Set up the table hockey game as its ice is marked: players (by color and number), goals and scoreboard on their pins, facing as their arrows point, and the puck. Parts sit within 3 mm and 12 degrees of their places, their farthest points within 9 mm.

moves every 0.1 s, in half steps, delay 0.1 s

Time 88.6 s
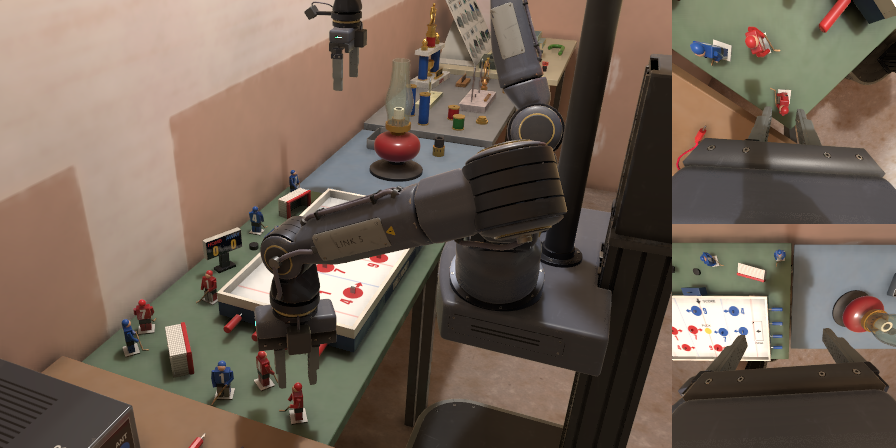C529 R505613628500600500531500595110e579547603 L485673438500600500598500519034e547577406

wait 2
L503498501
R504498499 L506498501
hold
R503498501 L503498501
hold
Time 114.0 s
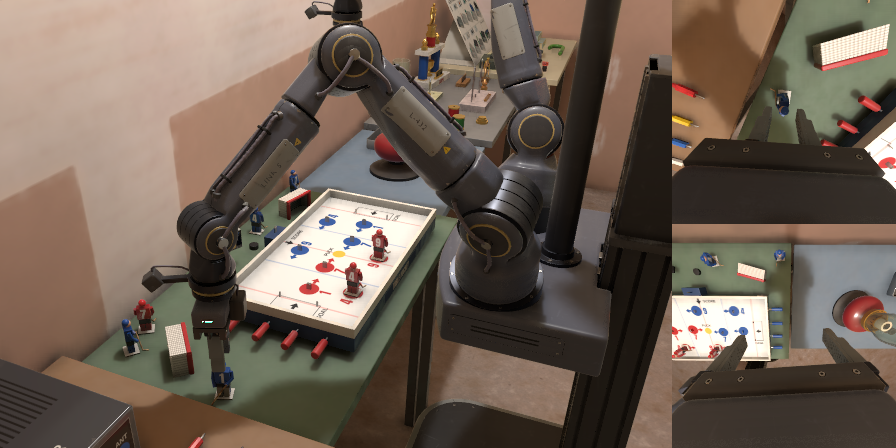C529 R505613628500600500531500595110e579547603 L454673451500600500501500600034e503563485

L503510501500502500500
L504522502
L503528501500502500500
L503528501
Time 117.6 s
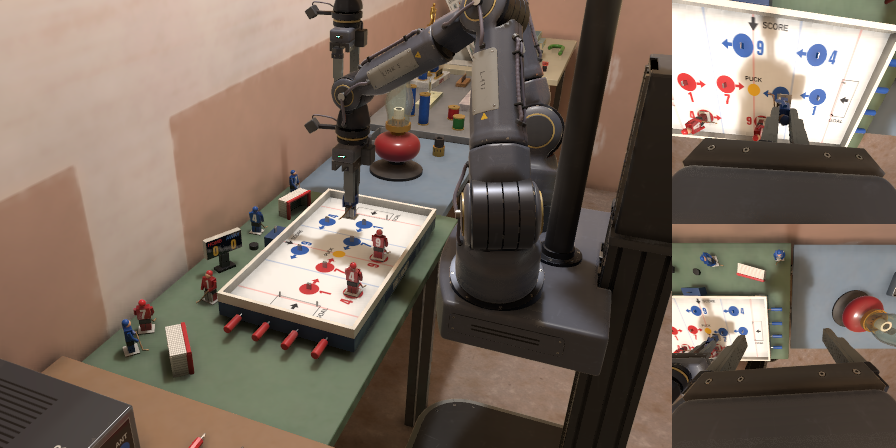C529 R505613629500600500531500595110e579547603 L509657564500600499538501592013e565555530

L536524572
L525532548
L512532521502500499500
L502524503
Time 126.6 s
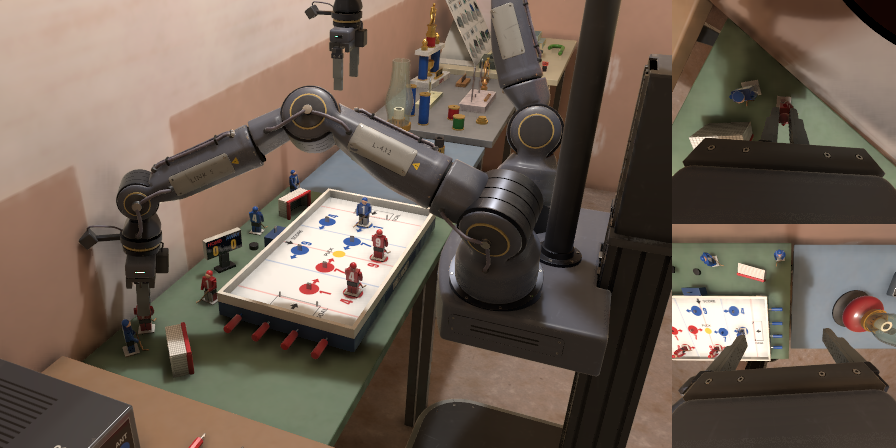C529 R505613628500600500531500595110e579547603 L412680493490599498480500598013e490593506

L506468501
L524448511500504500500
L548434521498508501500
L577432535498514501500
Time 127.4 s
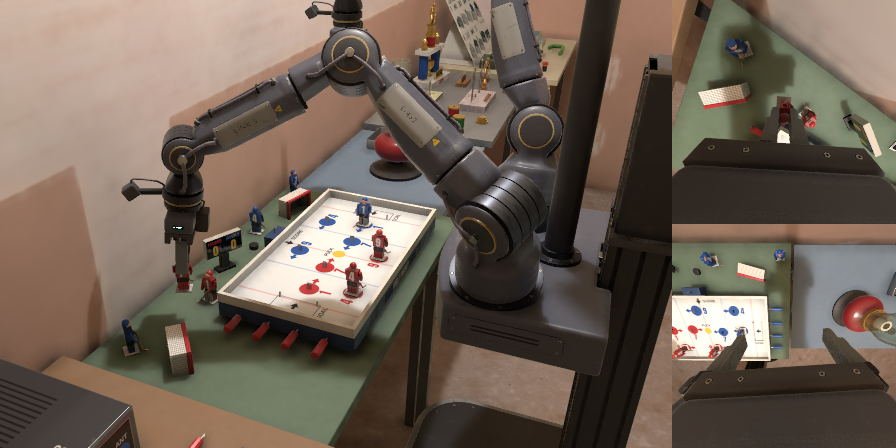C529 R505613628500600500531500595110e579547603 L432662503489599500495500600013e509569515

L618478554501528497500
L618482554499528498500e589450508
L618486554499528498500e591456507
L619488555499528498500e590462502
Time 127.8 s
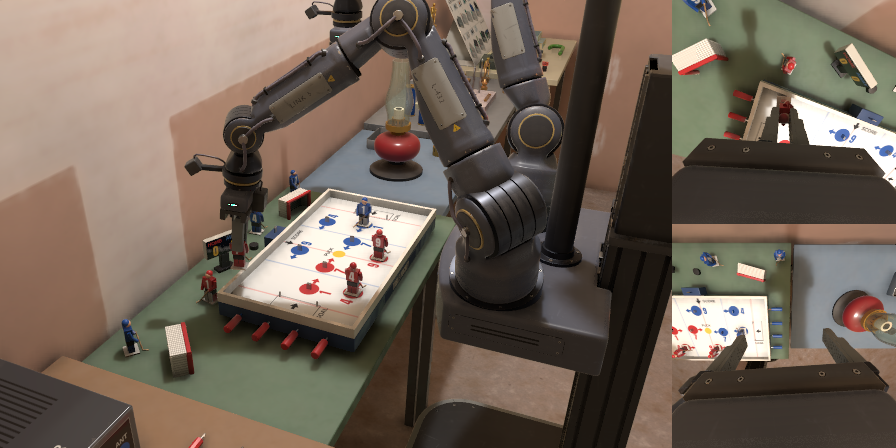C529 R505613629500600500531500595110e579547603 L457658515489599502516500599013e529556517

L616492555502528499500e584468497
L612502553500524500500
L603510547500518500500
L579524536500512500500
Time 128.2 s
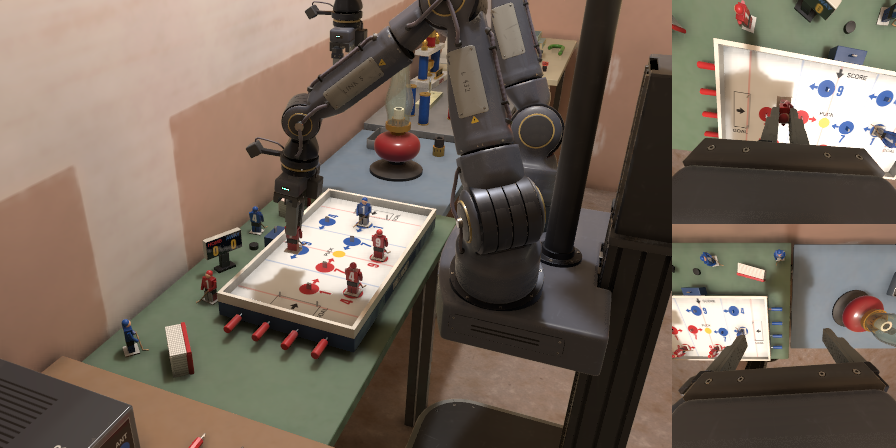C529 R505613629500600500531500595110e579547603 L481656527490599504535500594013e548548517

L550536522
L527536511501502497500
L509528503
L502516499
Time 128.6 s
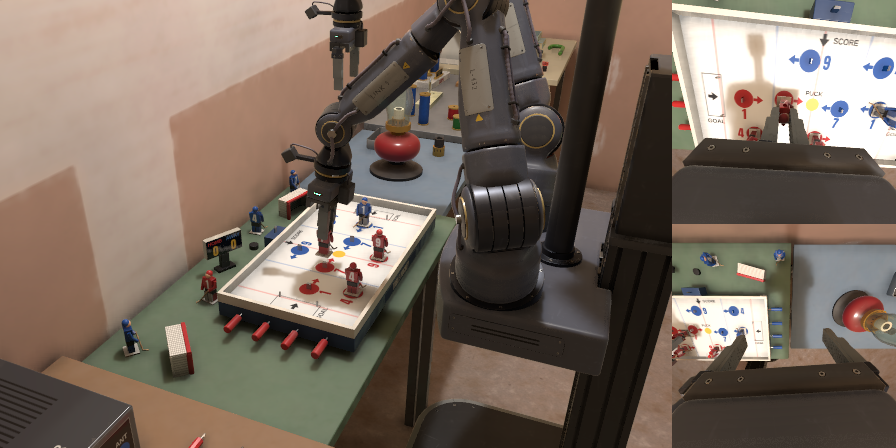C529 R505613629500600500531500595110e579547603 L494663533490599504540501592013e553549518

L501510497
hold
hold
hold
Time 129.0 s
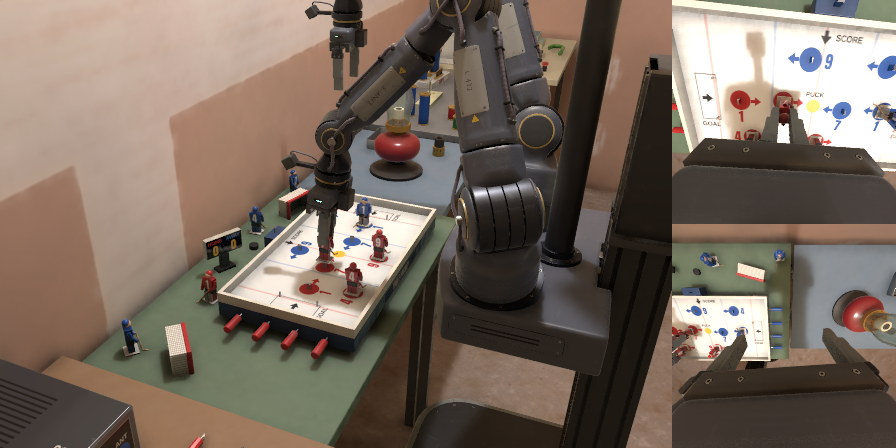C529 R505613629500600500531500595110e579547603 L494666533491599504540500591013e551549519

hold
hold
L501500497
hold
L501498497
L501498497
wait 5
L502500499501500502500
L502502499
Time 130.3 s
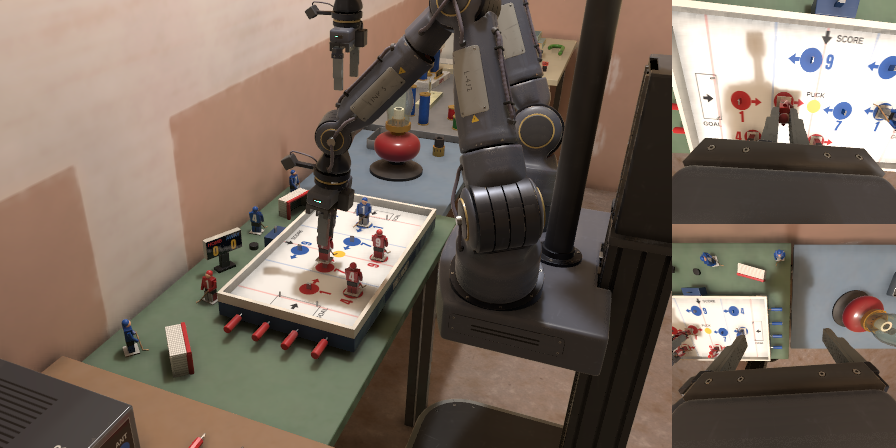C529 R505613629500600500531500595110e579547603 L494666533491599504540500591013e551549519

L503506498501500502500
L503512498
L501520497
L501524497
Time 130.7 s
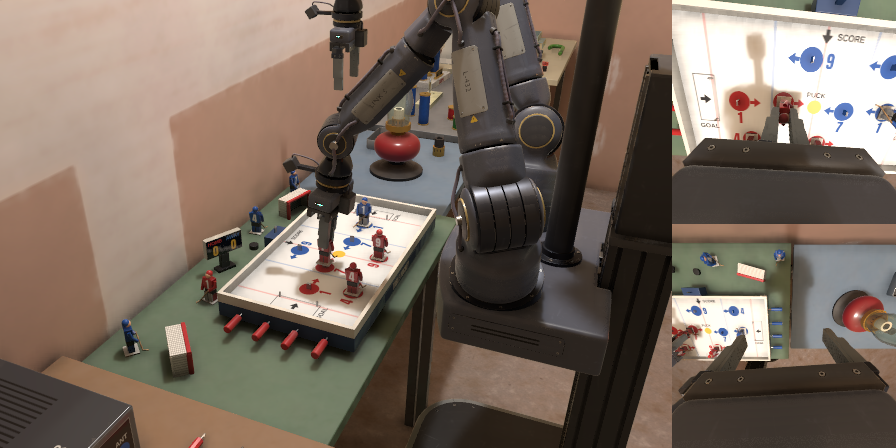C529 R505613629500600500531500595110e579547603 L494668533489599505540500591013e550550519

L502520499
hold
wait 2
L501508497
L499512498
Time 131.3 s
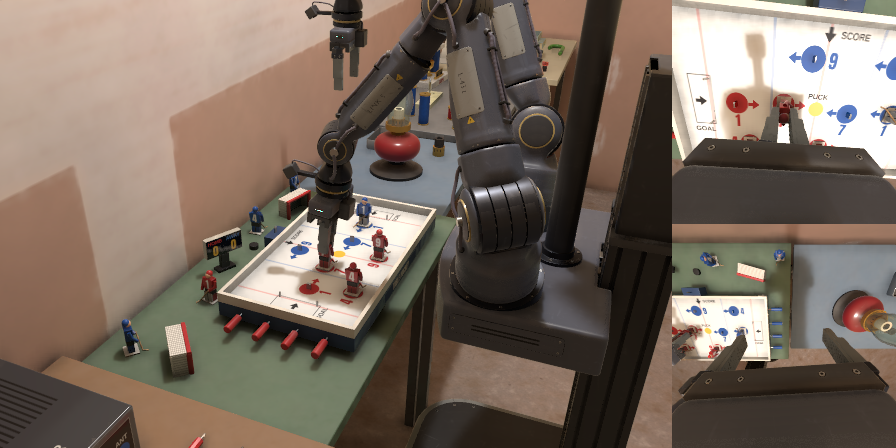C529 R505613629500600500531500595110e579547603 L494670533490599505540500592013e548551520

L501508497
L502502499498500501517
L502500499
hold
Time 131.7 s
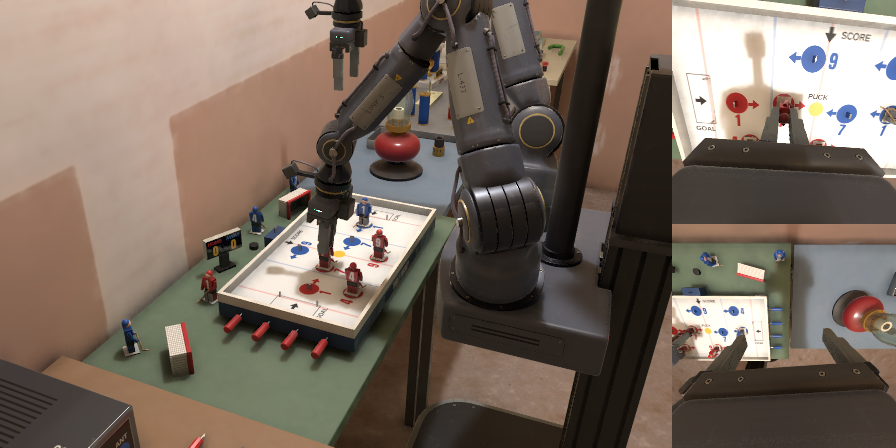C529 R505613629500600500531500595110e579547603 L494670533490599505540500592013e548551520

hold
hold
hold
L501496497
L501486497
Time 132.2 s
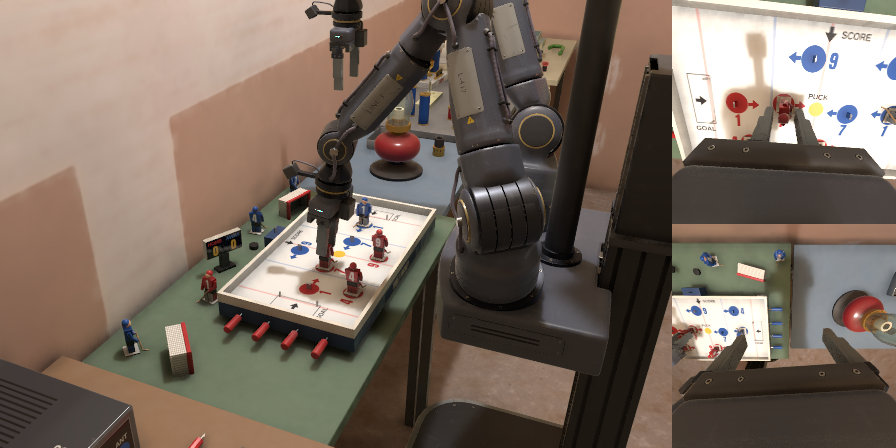C529 R505613629500600500531500595110e579547603 L494670533490599504540500592030e548551521

L499472498
L488456496e519490489
L469450489500500500504e508492487
L436460480499504498500e469500489
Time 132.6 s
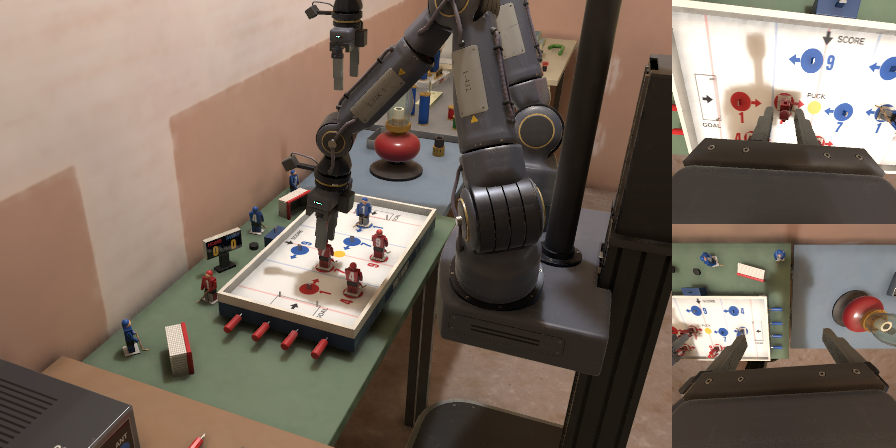C529 R505613629500600500531500595110e579547603 L493665532489599504540500592030e551549519

L407476473498506494500e432514495
L390488468498508494500e411526500
L381496466497510495500
L381504466496512493500
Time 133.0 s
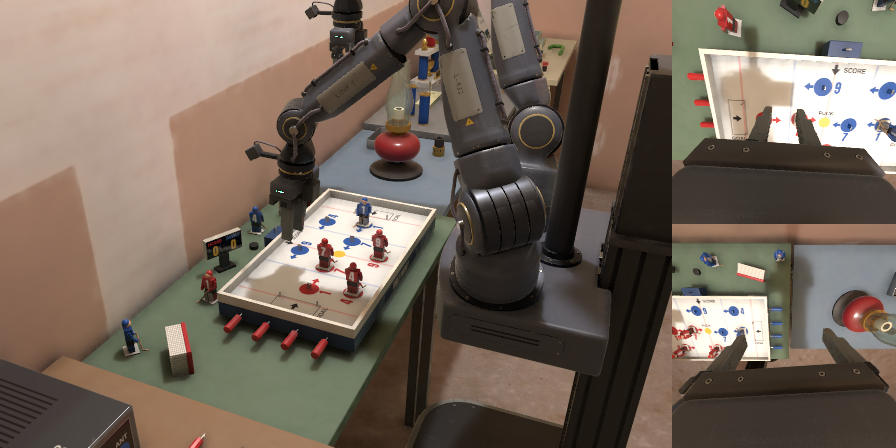C529 R505613629500600500531500595110e579547603 L475659528493600504544500590034e540551517

L386510466496510493500
L386520466497510495500
L396530471498510497500e407572495
L425542478499506498500e427566498
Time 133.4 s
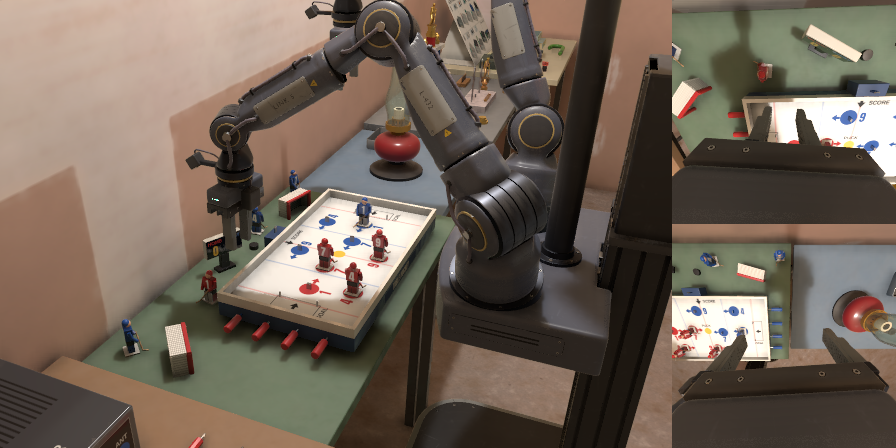C529 R505613629500600500531500595110e579547603 L449661521498600501551500586034e518562516

L453550488500502500500e448554501
L479540494
L493528497
L502514499
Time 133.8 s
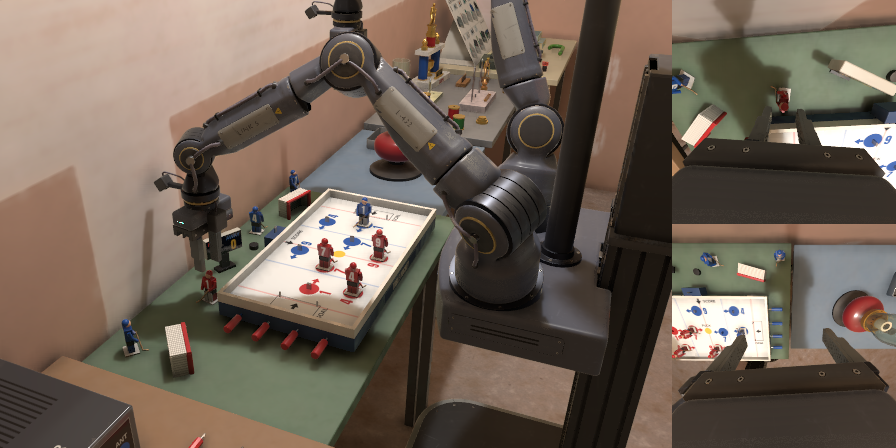C529 R505613628500600500531500595110e579547603 L438671517500600500553500585034e506574516

L502506499500500500500
hold
hold
hold
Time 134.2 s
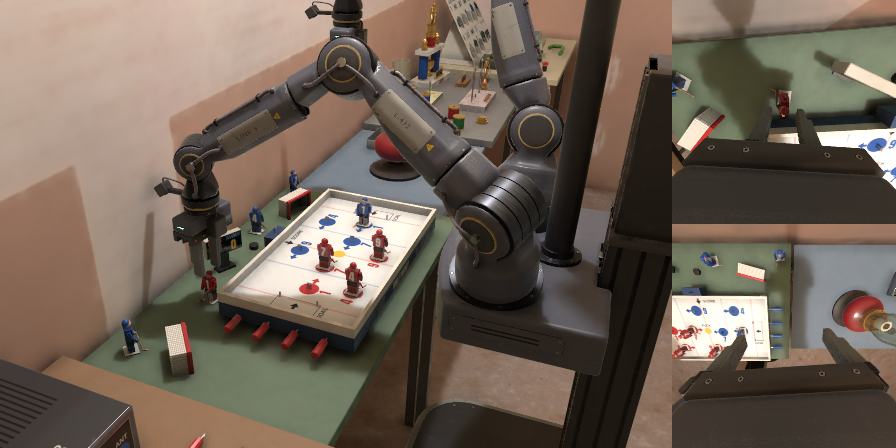C529 R505613629500600500531500595110e579547603 L437673517500600500553500584034e505575516

L504510499500502500500
L504520499
L503528498500502500500
L502528499
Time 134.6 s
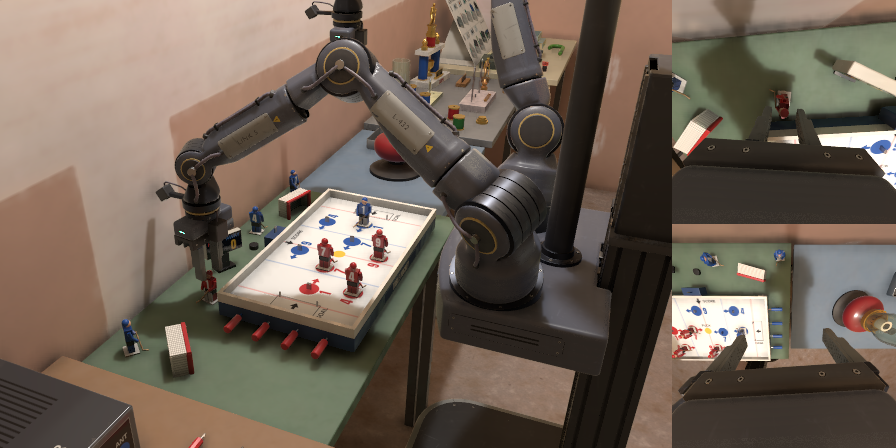C529 R505613629500600500531500595110e579547603 L438676517500600500554500584034e505576516

L502522499
L502514499500500500466
hold
hold
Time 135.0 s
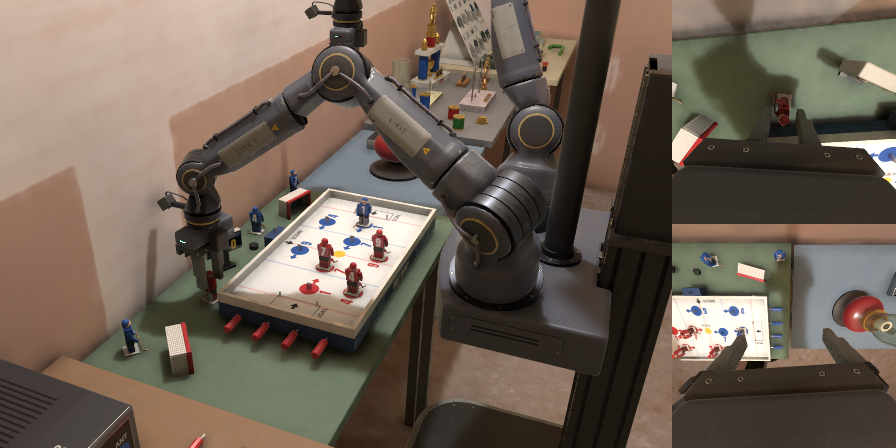C529 R505613629500600500531500595110e579547603 L438680517500600500555500584034e503578517

hold
hold
hold
hold
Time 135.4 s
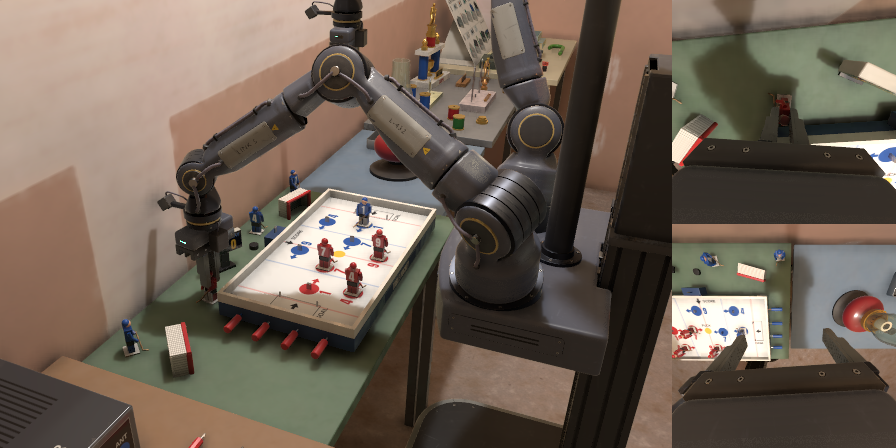C529 R505613629500600500531500595110e579547603 L438680517500600500555500584013e503578517

hold
L502496499
L502484499
L502466499501504502500
L506442498501526502500
L515424497500552500500e526454481
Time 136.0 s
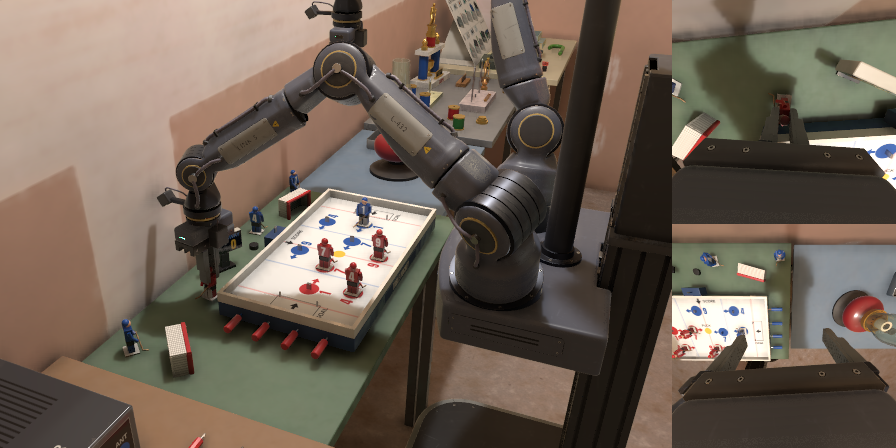C529 R505613629500600500531500595110e579547603 L438677517500600500556500583013e504576516

L524424496499578498500e528450474
L529436497499592498500e525452466
L537448497500600500500e527450458
L544460494500600500500e529452457
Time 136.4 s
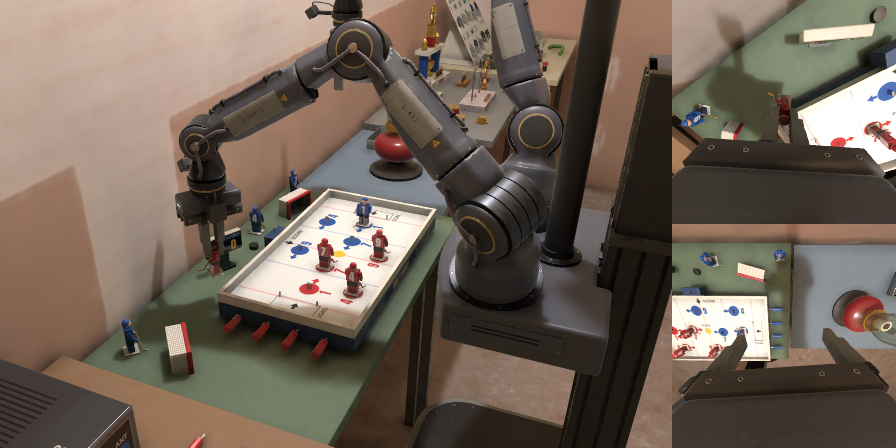C529 R505613629500600500531500595110e579547603 L442662517500600500589500545013e510565510

L553468493500602500500e530454456
L558478493500600500500e530460456
L560486493500602500500
L560492493500600500500
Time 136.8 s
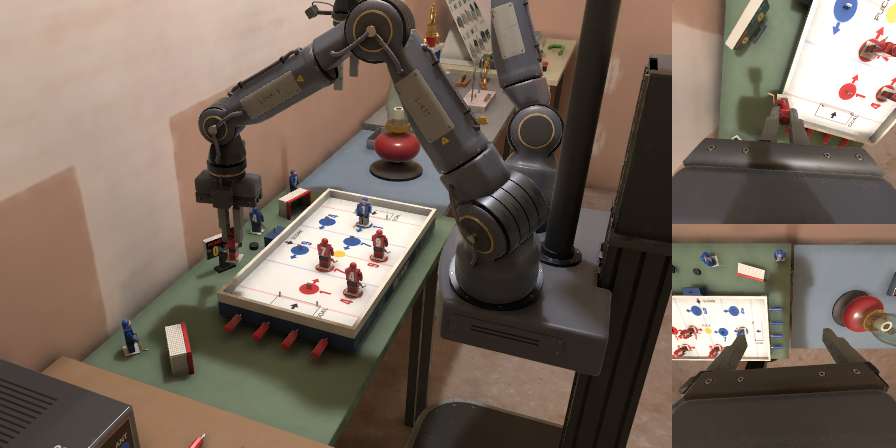C529 R505613629500600500531500595110e579547603 L452655516500600500596501472013e517555500

L562498492500600500500
L563502494500600500500
L562506495500600500500e519482463
L562506495500598500500
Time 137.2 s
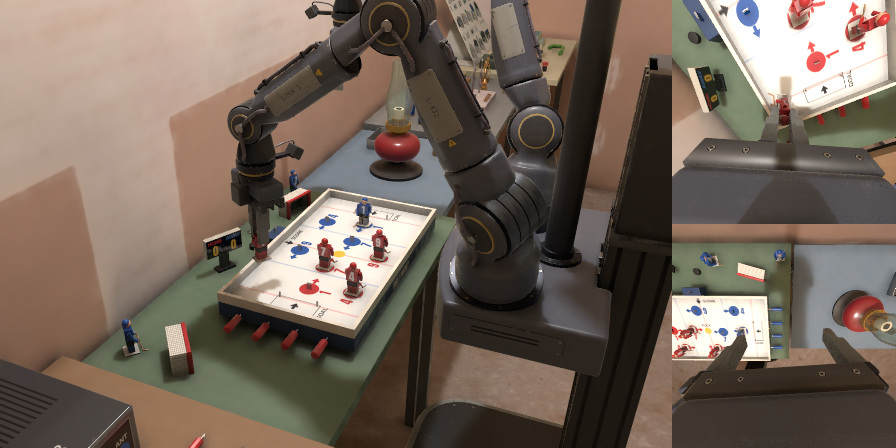C529 R505613628500600500531500595110e579547603 L465655515500600500551501414013e523548489

L566510494500600500500
L568514491500596500500
L564526491499574498500
L556536494499548498500e494502484
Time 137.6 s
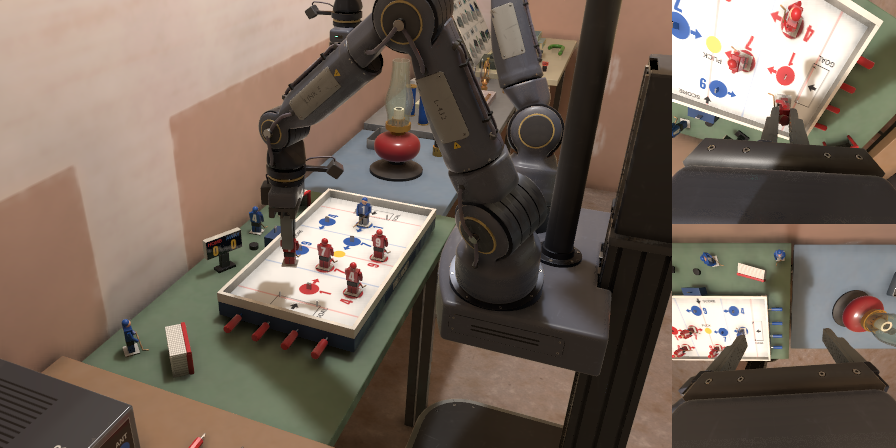C529 R505613628500600500531500595110e579547603 L479657514500600500481500402013e527545480

L534534497500524500500e486508493
L513528498e482510498
L502518499e483508499
L502510499e487506499
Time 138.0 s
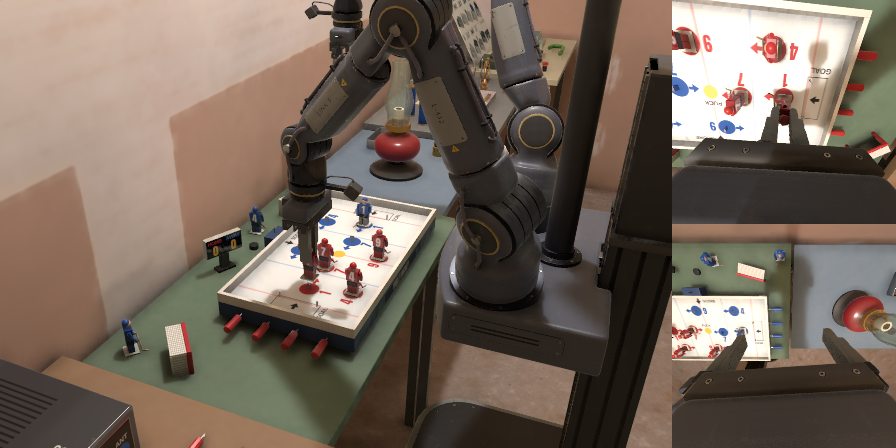C529 R505613628500600500531500595110e579547603 L486664513500600500459500409013e525546478

Le494502499
hold
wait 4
L500500500
L498502501
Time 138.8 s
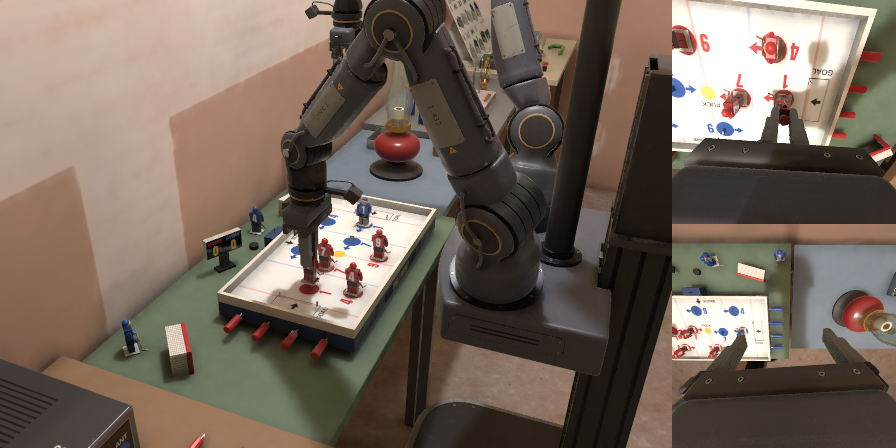C529 R505613628500600500531500595110e579547603 L486666513500600500460500408013e523547478

L498508501
L500512500
L502520499
L502524499
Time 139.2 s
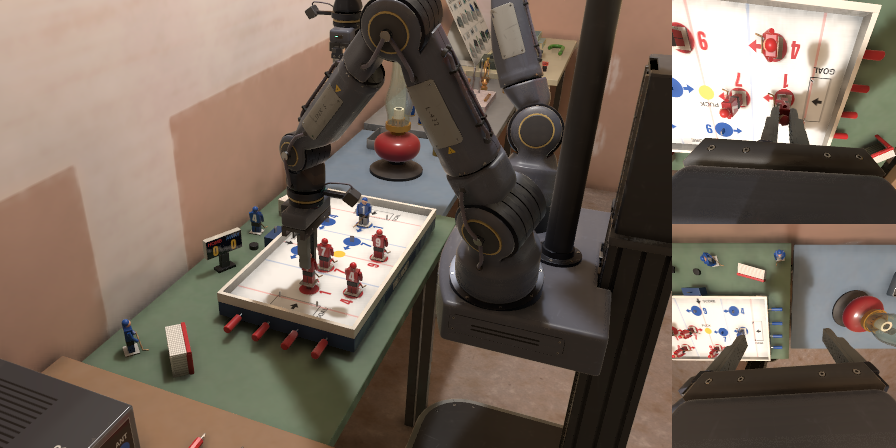C529 R505613628500600500531500595110e579547603 L486667513500600500460500408013e522548479

L502520499
hold
hold
hold
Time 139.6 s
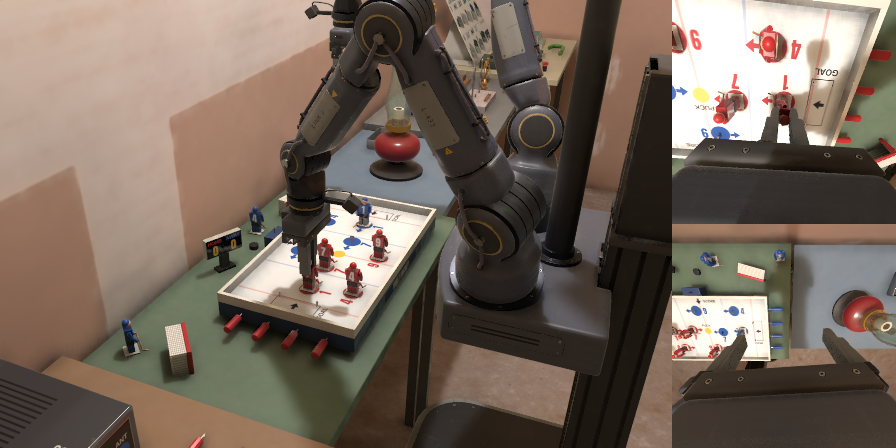C529 R505613628500600500531500595110e579547603 L486671513500600500460500408013e520549481

L502506499
L502510499e489508498
L502506499e490506492
L502502499502500499517e493504490
L502500499e496502493
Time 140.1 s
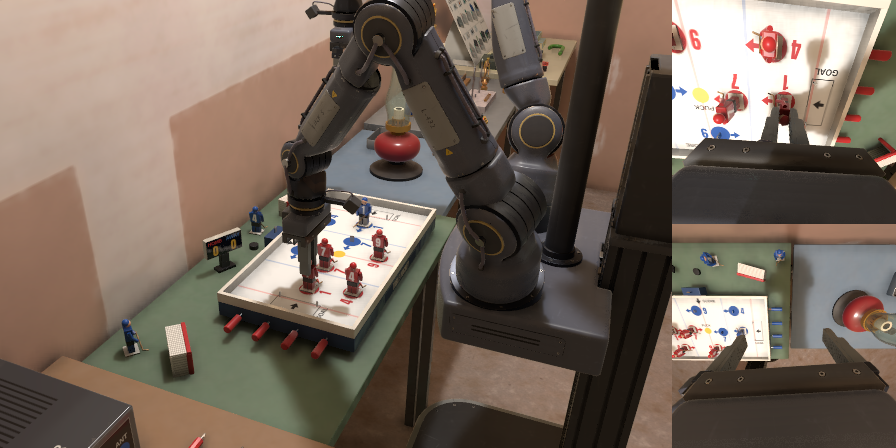C529 R505613629500600500531500595110e579547603 L486671513500600500460500408013e519549480

Le498502497
L502500499500500500500
L502496499
L502484499
